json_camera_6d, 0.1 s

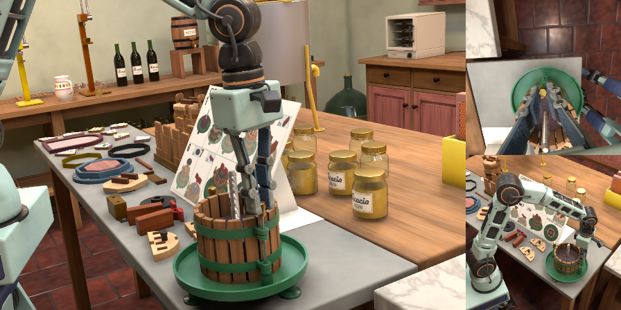R 43 69 865, 14 96 26, -76 27 -59, 15. Base. Camera 493, -9 -96 -27
{"arm": {"position": [0.043, 0.069, 0.865], "rotation": [0.635, 0.115, -0.764, -0.760, 0.271, -0.591], "gripper": 0.015}, "base": [0.000, 0.000, 0.000]}

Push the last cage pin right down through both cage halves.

{"arm": {"position": [0.044, 0.082, 0.869], "rotation": [0.635, 0.114, -0.764, -0.759, 0.272, -0.591], "gripper": 0.000}, "base": [0.000, 0.000, 0.000]}
